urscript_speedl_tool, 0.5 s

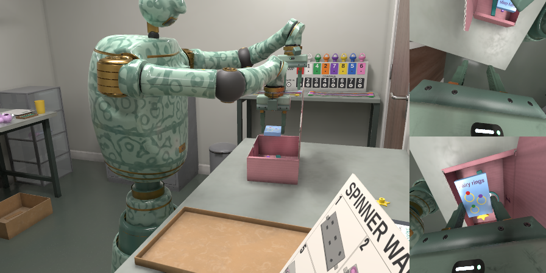R 227 327 1176, -1 100 0, 96 1 -28, 57. L 332 205 1355, -1 100 -7, -96 1 28, 44. Base. Camera 451, -1 28 96, 100 4 0

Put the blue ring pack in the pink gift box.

speedl(in_tool([-0.001, 0.003, 0.140, 0.00, 0.00, 0.00]), a=5) # right
rq_move(128) # right
speedl(in_tool([0.000, 0.000, 0.000, 0.00, 0.00, 0.00]), a=5) # left
rq_move(154) # left
set_base([0.000, 0.000, 0.000])
